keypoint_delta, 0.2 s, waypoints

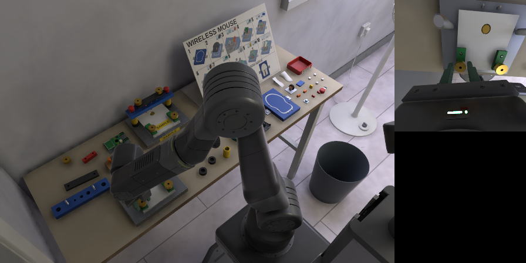R -192 886 449, 0 100 0, 67 0 74, 33. Base. Camera 945, -2 77 63, 100 2 0

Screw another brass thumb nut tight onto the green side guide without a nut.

R500500500521500484478500517 B500500500
